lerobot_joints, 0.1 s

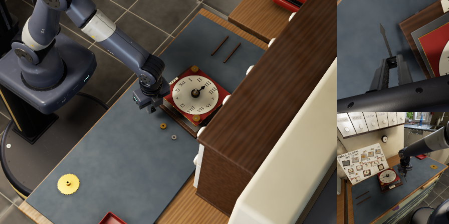R joints -11 32 93 0 55 -147, 479 84 65, 1 1 -100, 37 93 1, 17. Torso joints 504. Base. Camera 991 -561 1478, -28 41 -87, 81 59 1
{"j1.pos": -11.2, "j2.pos": 31.7, "j3.pos": 92.8, "j4.pos": 0.3, "j5.pos": 55.1, "j6.pos": -147.4, "grip.pos": 16, "t1.pos": 503.6, "forward.pos": 0.0, "left.pos": 0.0, "turn_left.pos": 0.0}

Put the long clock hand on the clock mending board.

{"j1.pos": -10.7, "j2.pos": 34.6, "j3.pos": 95.1, "j4.pos": 0.2, "j5.pos": 50.0, "j6.pos": -145.7, "grip.pos": 10, "t1.pos": 503.7, "forward.pos": 0.0, "left.pos": 0.0, "turn_left.pos": 0.0}
